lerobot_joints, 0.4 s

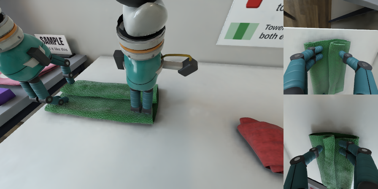R joints 82 30 -82 110 55 -90 -71, 412 -10 861, 36 -7 -93, -92 16 -37, 41, tips 0 -30 146, 12 28 146, -12 28 147. L joints 73 69 -81 123 -124 64 69, 442 211 860, 36 -5 -93, 91 -17 37, 41, tips 0 30 145, 12 -28 147, -12 -28 147. Torso joints 484. Base. Head 0 40. Camera 193 0 1049, 77 0 -64, 0 -100 0
{"right_j1.pos": 82.3, "right_j2.pos": 30.0, "right_j3.pos": -81.8, "right_j4.pos": 110.4, "right_j5.pos": 55.0, "right_j6.pos": -89.6, "right_j7.pos": -71.0, "right_grip.pos": 32, "right_thumb_x.pos": 0.0, "right_thumb_y.pos": -29.7, "right_thumb_z.pos": 145.7, "right_index_x.pos": 11.5, "right_index_y.pos": 28.1, "right_index_z.pos": 146.3, "right_middle_x.pos": -11.5, "right_middle_y.pos": 28.3, "right_middle_z.pos": 146.6, "left_j1.pos": 72.9, "left_j2.pos": 69.1, "left_j3.pos": -81.2, "left_j4.pos": 122.8, "left_j5.pos": -124.3, "left_j6.pos": 64.3, "left_j7.pos": 68.8, "left_grip.pos": 32, "left_thumb_x.pos": 0.0, "left_thumb_y.pos": 29.8, "left_thumb_z.pos": 145.2, "left_index_x.pos": 11.5, "left_index_y.pos": -28.2, "left_index_z.pos": 146.5, "left_middle_x.pos": -11.5, "left_middle_y.pos": -28.0, "left_middle_z.pos": 146.6, "t1.pos": 483.5, "forward.pos": 0.0, "left.pos": 0.0, "turn_left.pos": 0.0, "pan.pos": -0.1, "tilt.pos": 40.1}

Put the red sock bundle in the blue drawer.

{"right_j1.pos": 82.2, "right_j2.pos": 30.3, "right_j3.pos": -81.2, "right_j4.pos": 110.8, "right_j5.pos": 56.0, "right_j6.pos": -89.6, "right_j7.pos": -70.9, "right_grip.pos": 32, "right_thumb_x.pos": 0.0, "right_thumb_y.pos": -30.5, "right_thumb_z.pos": 145.8, "right_index_x.pos": 11.5, "right_index_y.pos": 28.3, "right_index_z.pos": 146.2, "right_middle_x.pos": -11.5, "right_middle_y.pos": 28.9, "right_middle_z.pos": 146.7, "left_j1.pos": 73.2, "left_j2.pos": 69.5, "left_j3.pos": -81.0, "left_j4.pos": 123.0, "left_j5.pos": -122.4, "left_j6.pos": 64.6, "left_j7.pos": 68.0, "left_grip.pos": 32, "left_thumb_x.pos": 0.0, "left_thumb_y.pos": 28.9, "left_thumb_z.pos": 145.2, "left_index_x.pos": 11.5, "left_index_y.pos": -28.9, "left_index_z.pos": 146.7, "left_middle_x.pos": -11.5, "left_middle_y.pos": -28.0, "left_middle_z.pos": 146.5, "t1.pos": 483.5, "forward.pos": -0.1, "left.pos": 0.2, "turn_left.pos": 0.0, "pan.pos": -0.1, "tilt.pos": 40.1}
